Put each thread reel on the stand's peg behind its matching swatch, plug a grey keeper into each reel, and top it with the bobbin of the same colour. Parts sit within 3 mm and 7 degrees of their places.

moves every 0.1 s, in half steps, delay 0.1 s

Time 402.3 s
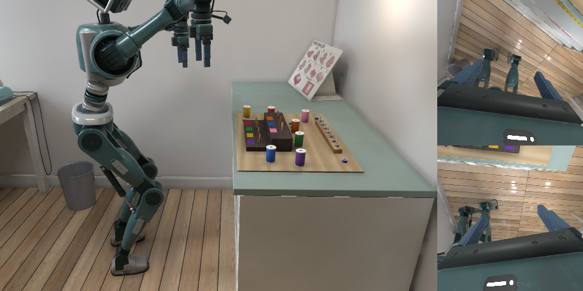C523 R487559565500600500527500404110e459517634 L458582674500600500526500403110e438539746

hold
B501499499
B503497495
B506493491
B509489486
B512485481
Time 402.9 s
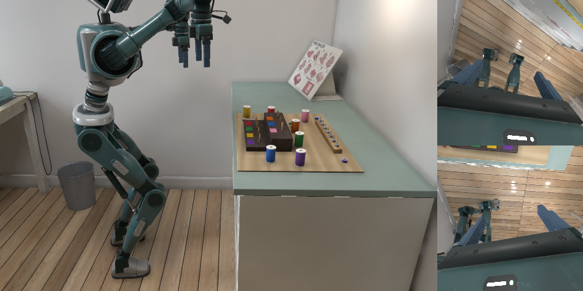C523 R487559563500600500526500403110e460517632 L460582672500600500525500403110e441539744

B514482476
B516479472
B519476468
B522473464
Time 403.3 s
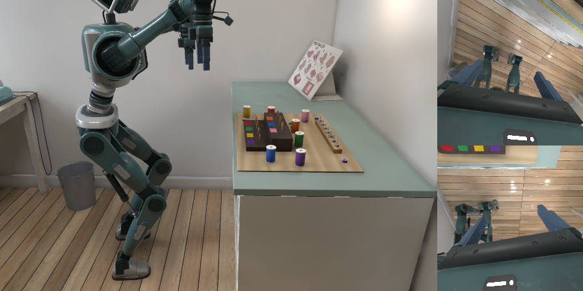C523 R488559550500600500519500402110e466517620 L468582660500600500518500402110e454539733

B524470461
B525467457
B527465454
B528464452
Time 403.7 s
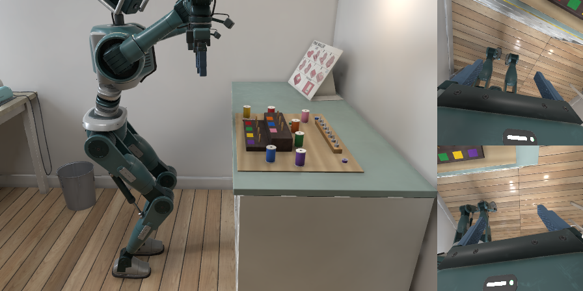C523 R487559524500600500506500400110e475517594 L482582636500600500505500400110e480539707

B529462450
B530460448
B531459447
B532458445
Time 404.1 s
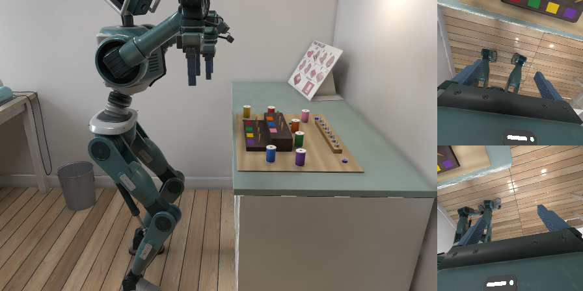C523 R481559496500600500491500400110e480517566 L493582608500600500490500400110e502539677

B532458445
B532458445
B532458446
B531459447
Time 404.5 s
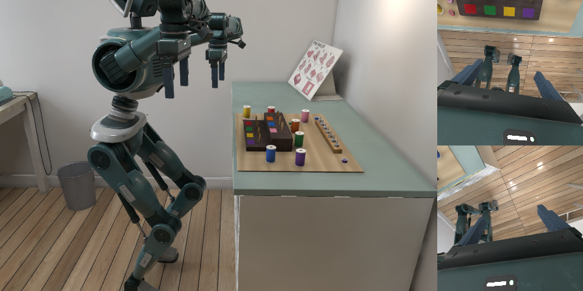C523 R472559470500600500477500403110e481517543 L500582579500600500476500403110e517539651

B530460448
B529462449
B528464452
B527466455
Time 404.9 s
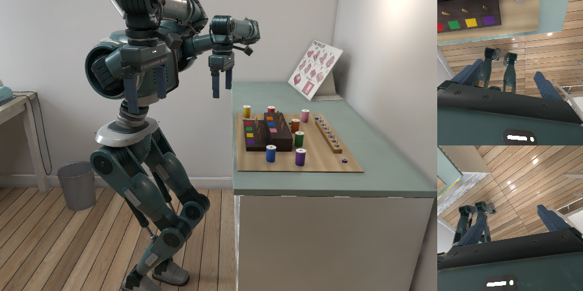C523 R458559443500600500463500407110e478517514 L502582546500600500461500408110e530539615

B525468458
B523470461
B521472464
B520475467
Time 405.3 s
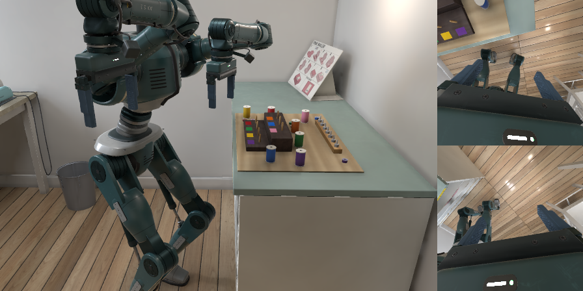C523 R444559423500600500451500413110e473517491 L501582520500600500450500413110e537539585

B517479472
B514482476
B512485480
B509489485
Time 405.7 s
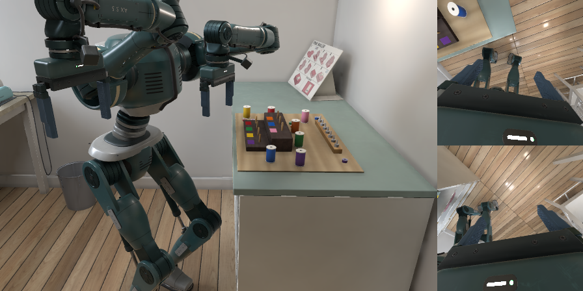C523 R433559410500600500444500417110e468517476 L498582502500600500443500418110e540539563

B506493490
B503497495
hold
hold
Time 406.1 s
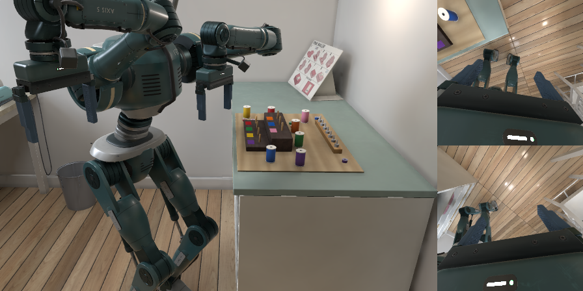C523 R428559406500600500441500419110e465517470 L496582495500600500440500420110e540539555

hold
hold
L519506509500500500460
L546514521500500500460
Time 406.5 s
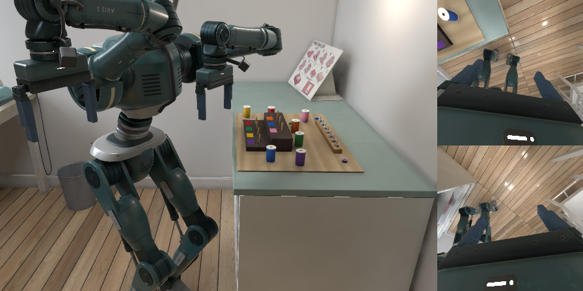C523 R428559406500600500441500419110e465517470 L497582496500600500440500420108e541540557

L573524533500500500460
L591532541500500500460
L601536546500500500461
L600536544
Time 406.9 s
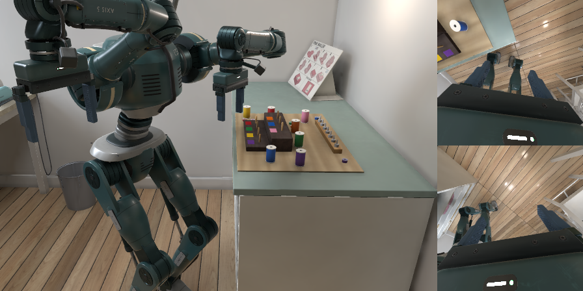C523 R428559406500600500441500419110e465517470 L513587503500600500440500420072e549546571

L598536543
L600538544
L600540544
L600542544
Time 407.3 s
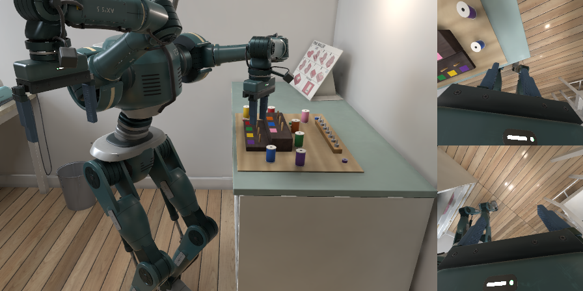C523 R428559406500600500441500419110e465517470 L534595512500600500440500420047e552552586

L598546543e503516557
L596548543
L590550540
L582554536
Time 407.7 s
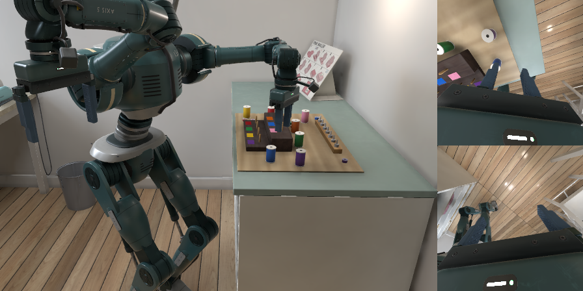C523 R428559406500600500441500419110e465518470 L552604520500600500440500420047e553555595

L568554530
L551552524
L531544513
L517536506
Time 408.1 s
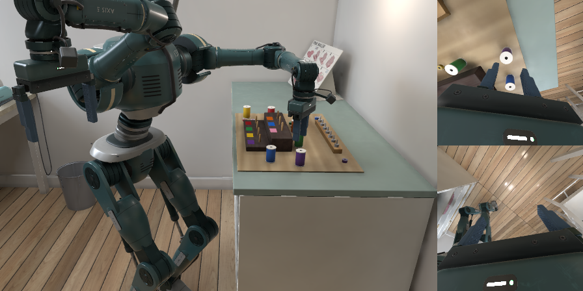C523 R428559406500600500441500419110e465518470 L567615527500600500440500420047e553560601

L506520503
hold
hold
L500500500
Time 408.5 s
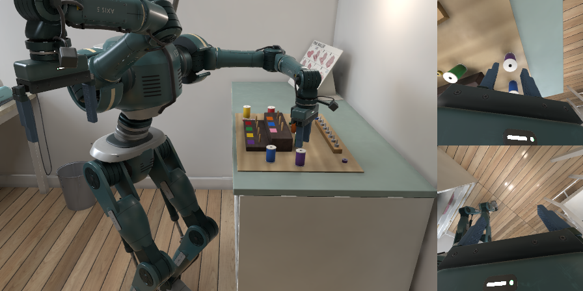C523 R428559406500600500441500419110e465518470 L569620527500600500440500420047e553562601

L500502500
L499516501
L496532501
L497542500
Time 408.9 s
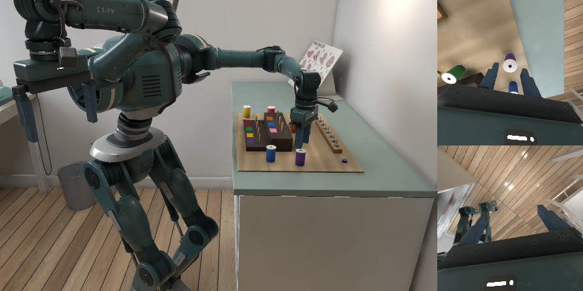C523 R428559406500600500441500419110e465518470 L568623528500600500440500420047e552563601

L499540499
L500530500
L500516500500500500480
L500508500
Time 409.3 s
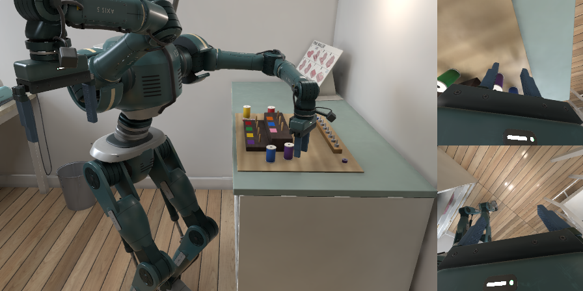C523 R428559406500600500441500419110e465518470 L568629528500600500440500420047e552566601

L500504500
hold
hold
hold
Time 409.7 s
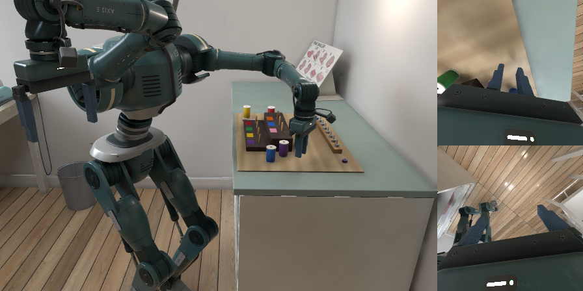C523 R428559406500600500441500419110e465518470 L568630528500600500440500420027e552566601

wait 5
L494484508500506500520
L488470519500514500500
L478464536500524500500
L472470547500532500500
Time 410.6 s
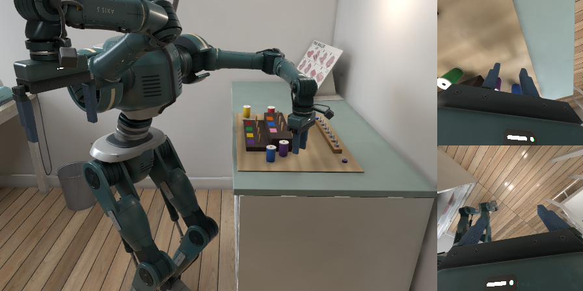C523 R428559406500600500441500419110e465518470 L567626530500600500435500424046e552565603

L468478551500536500500
L469486550500534500500
L474494543501530501500
L480500534501524501500
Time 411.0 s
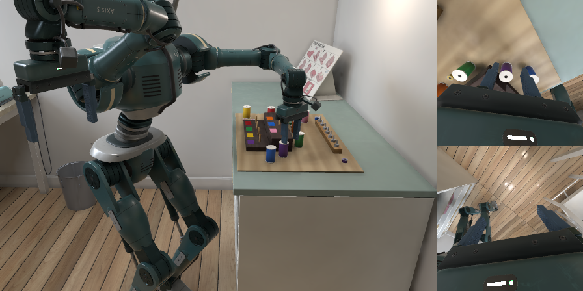C523 R428559406500600500441500419110e465518470 L560622541501600500418500442047e550563614

L483504526500518500500
L488506519500514500500
L492504510
hold
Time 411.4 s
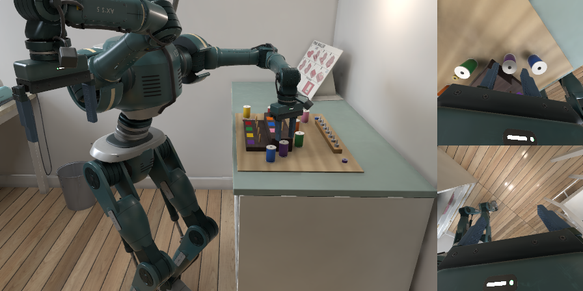C523 R428559406500600500441500419110e465518470 L557622546500600500411500453047e548563621

hold
hold
L501514501e500496500
L501526501
L501530501
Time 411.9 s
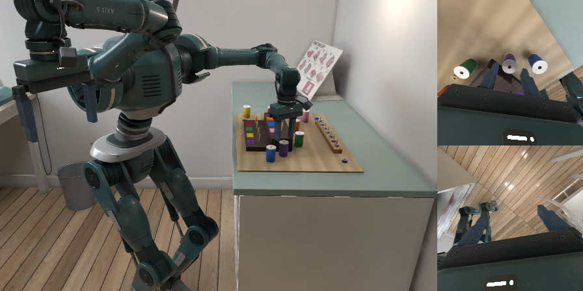C523 R428559406500600500441500419110e465517470 L557624546500600500412500453047e548563621

L501530501
L500520500
L500512500500500500480
L500506500
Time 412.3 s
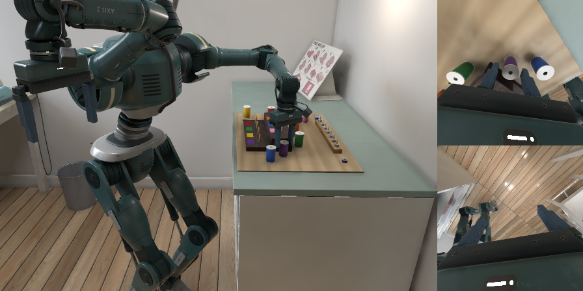C523 R428559406500600500441500419110e465517470 L557629546500600500412500453046e548564620

hold
hold
L500482500
L500458500500500500493
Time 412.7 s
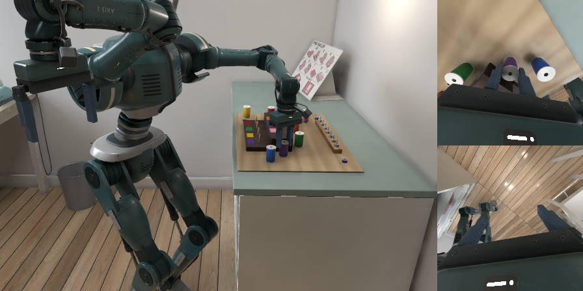C523 R428559406500600500441500419110e465517470 L557630546500600500412500453033e548564620

L497432503500500500504
L488420511500498500500
L472426531500494500500
L455448549500488500500
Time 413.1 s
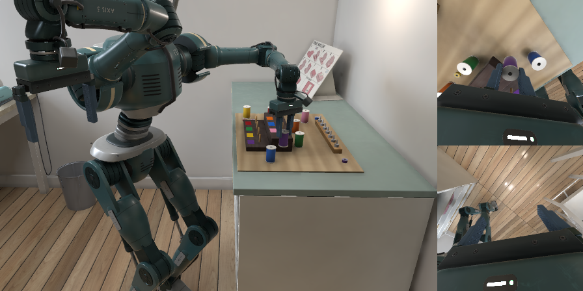C523 R428559406500600500441500419110e465517470 L556615548501600500412500452033e547560624

L443472560500484500500
L442492561501484501500
L448504556501488501500
L458510546501490501500
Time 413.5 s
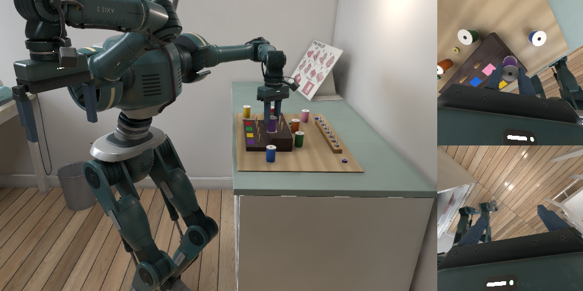C523 R428559406500600500441500419110e465517470 L544610560501600500418500443033e540559637

L470514533500492500500
L479516522500494500500
hold
L497504503
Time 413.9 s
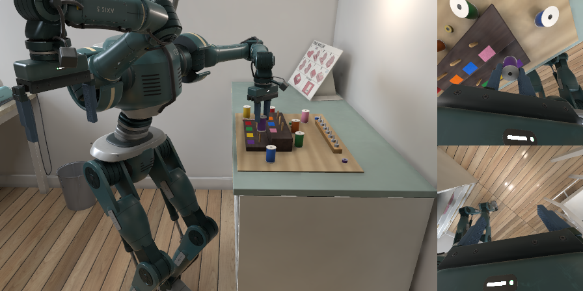C523 R428559406500600500441500419110e465517470 L539613566501600500421501439033e536559642

L500500500
hold
L500500500
L500508500
L499516499
L499520499
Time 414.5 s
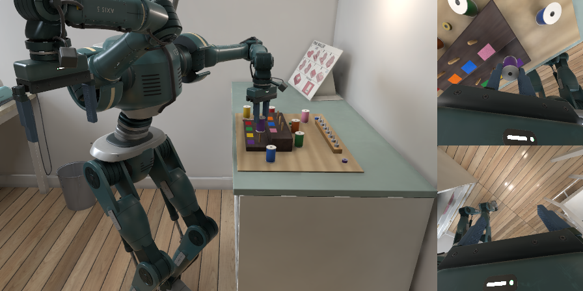C523 R428559406500600500441500419110e465517470 L538614567500600500421500439033e536560642

L500522500
L500526500
L501532501
L500532500
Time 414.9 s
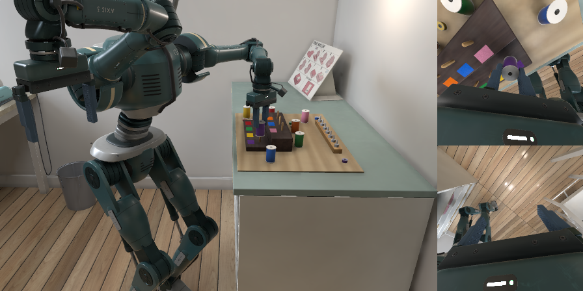C523 R428559406500600500441500419110e465517470 L538619567500600500421500439033e536561642

L500530500
L500520500
L500512500
hold
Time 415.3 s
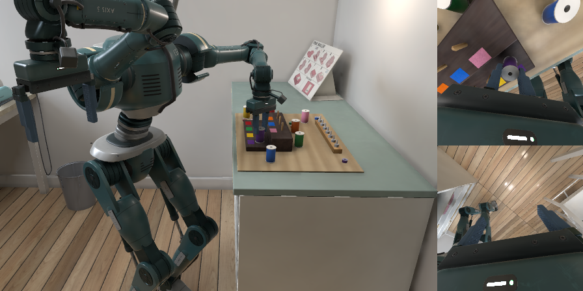C523 R428559406500600500441500419110e465517470 L538624567500600500421500439033e536562642

hold
hold
L500500500
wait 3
L500500500500500500514
hold
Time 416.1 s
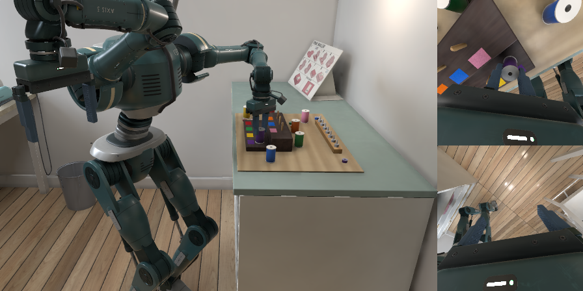C523 R428559406500600500441500419110e465517470 L538625567500600500421500439033e536562642

hold
hold
L500492500
L500472500
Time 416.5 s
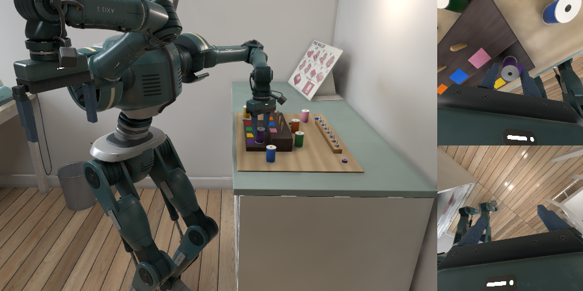C523 R428559406500600500441500419110e465517470 L538625567500600500421500439047e536562642

L503458486
L511460450
L517478414
L520502400
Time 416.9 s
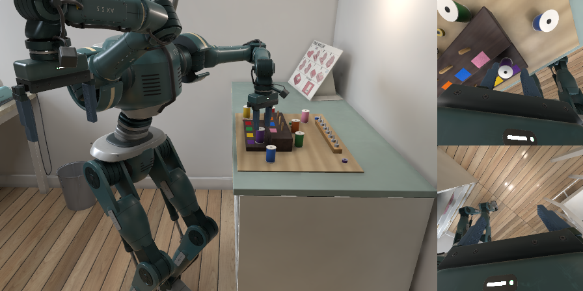C523 R428559406500600500441500419110e465517470 L540617557500600500421500439047e542562633

L519518407
L517522420
L512520435
L509516451
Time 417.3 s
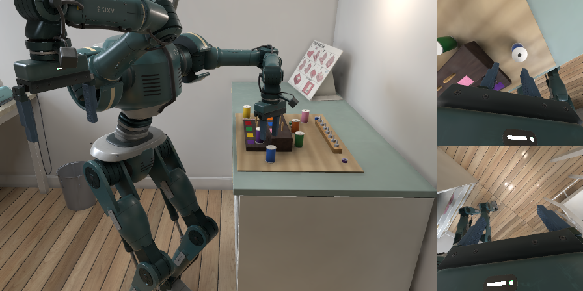C523 R428559406500600500441500419110e465517470 L543621540500600500421500439047e550564615

L506512468
L505506485e504496483
L502502496
hold
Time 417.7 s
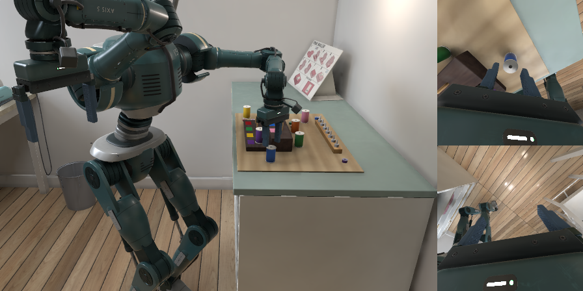C523 R428559406500600500441500419110e465517470 L544622535500600500421500439047e551564610

hold
L500512500
L499524499
L499530499
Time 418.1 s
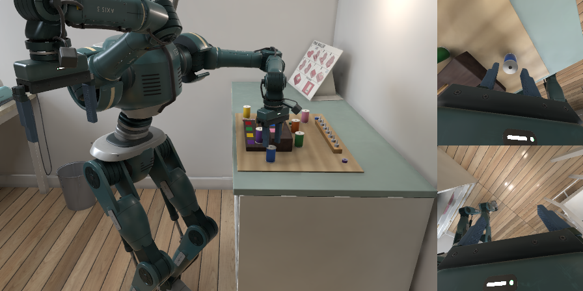C523 R428559406500600500441500419110e465517470 L544625535500600500421500439047e551565610

L500528500
L500520500
L500512500500500500480
L500506500
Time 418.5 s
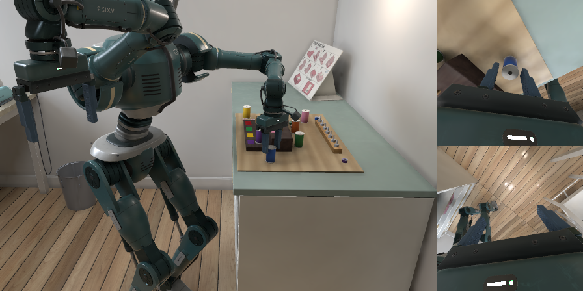C523 R428559406500600500441500419110e465517470 L544629535500600500421500439045e551567610

L500504500
hold
hold
L501480504500498500495
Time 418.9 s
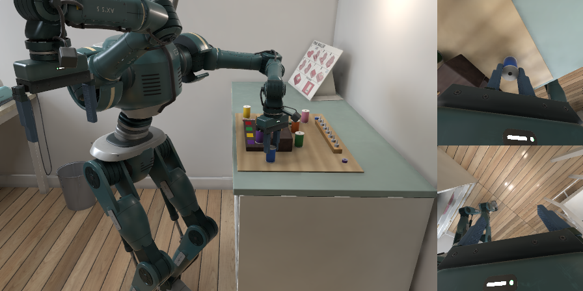C523 R428559406500600500441500419110e465517470 L544629535500600500421500439031e551567610

L504458513
L510438534500494500500
L517432557500490500500
L522432575500486500500
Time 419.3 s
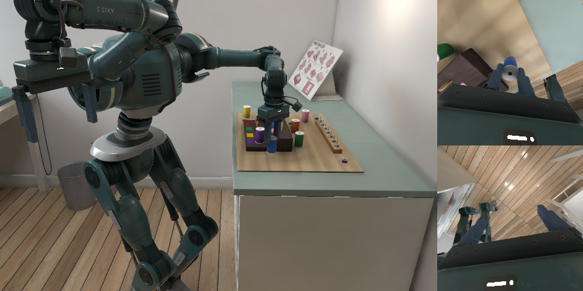C523 R428559406500600500441500419110e465517470 L546618542501600500423500436031e549563618

L524440583501486501500
L527450589501484501500
L527458592500484500500
L527464595500484500500
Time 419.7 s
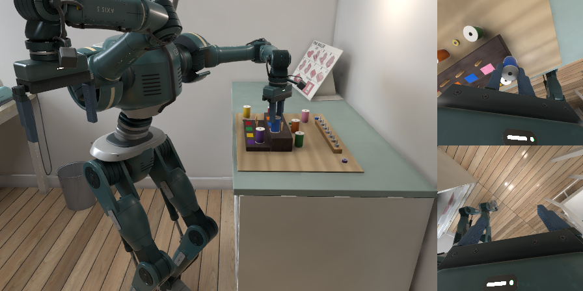C523 R428559406500600500441500419110e465517470 L552607560500600500431500427031e541559635

L527470595500484500500
L528480593500484500500
L527488592500484500500
L523500579503486500500
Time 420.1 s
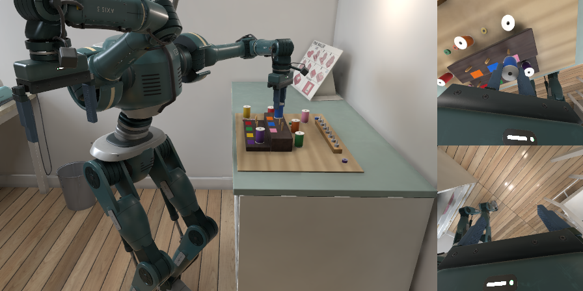C523 R428559406500600500441500419110e465517470 L558602580500600499440499420031e529558650

L520506566503488500500
L515510549500490500500
L510510534500494500500
L506508519
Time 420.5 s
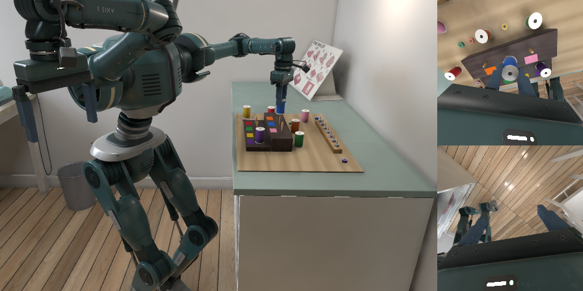C523 R428559406500600500441500419110e465517470 L561604591500600500446500416031e522558656

hold
hold
hold
L499506499
L500512497
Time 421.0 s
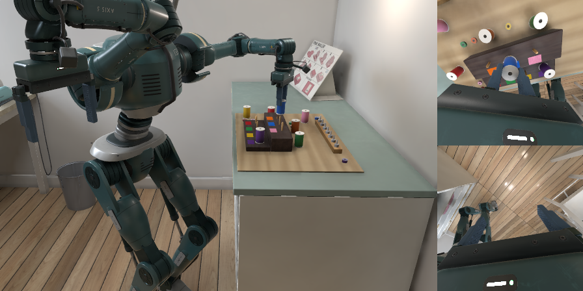C523 R428559406500600500441500419110e465517470 L561605592500600500446500416031e521558656

L501518499
L501522499
L500528500
L500530500
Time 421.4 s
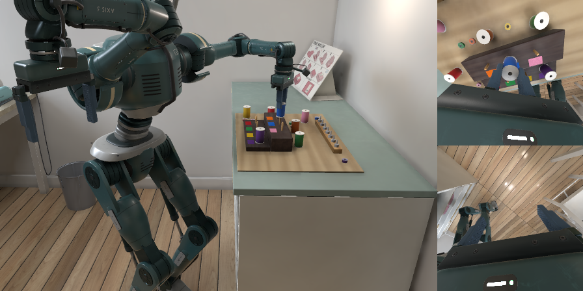C523 R428559406500600500441500419110e465517470 L561609592500600500446500416031e521558656

L500532500
L500530500
L500520500
L500510500
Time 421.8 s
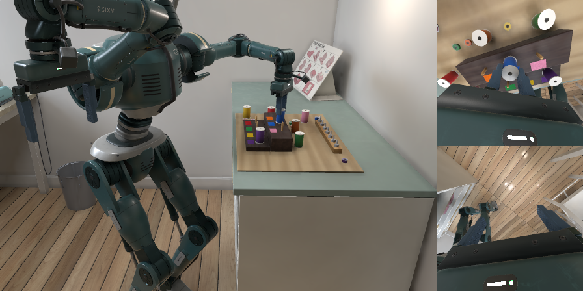C523 R428559406500600500441500419110e465517470 L561615592500600500446500416031e521558656

L500504500500498500500
hold
hold
L500502500500500500516
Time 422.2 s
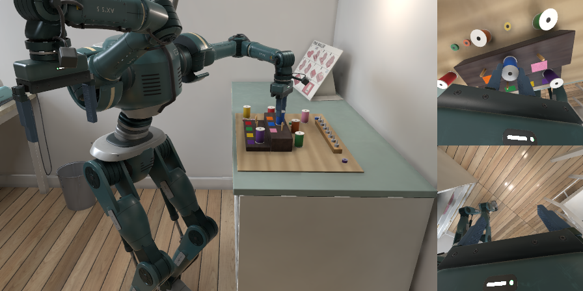C523 R428559406500600500441500419110e465517470 L561616592500600500447500415031e521558656

hold
hold
hold
L500496500
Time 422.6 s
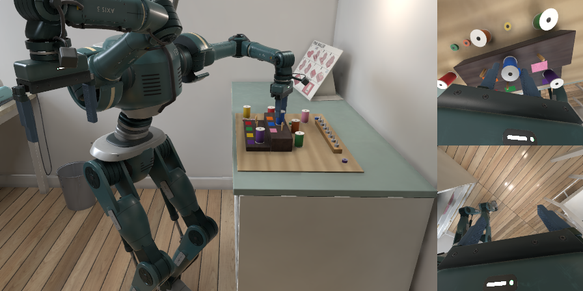C523 R428559406500600500441500419110e465517470 L561616592500600500447500415047e521558656

L500480500
L504464502
L519452512500490500500
L537452523500480500500
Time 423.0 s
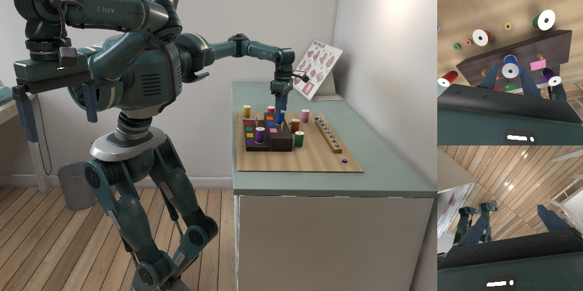C523 R428559406500600500441500419110e465517470 L562611592500600500447500415047e521558656

L550474531500472500500
L556504535500470500500
L554534535500472500500
L547554531500476500500
